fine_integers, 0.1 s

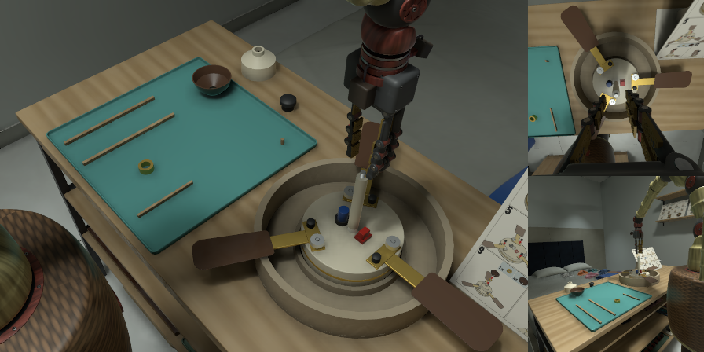R 616 -170 267, 0 0 -100, 7 -100 0, 40. Base. Camera 135 -542 868, 40 54 -74, 79 -61 -1
61591,-16996,26748,31396,1028,74,4041,0,0,0

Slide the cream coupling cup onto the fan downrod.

61609,-16999,27684,31411,1032,5,4041,1,-19,-1
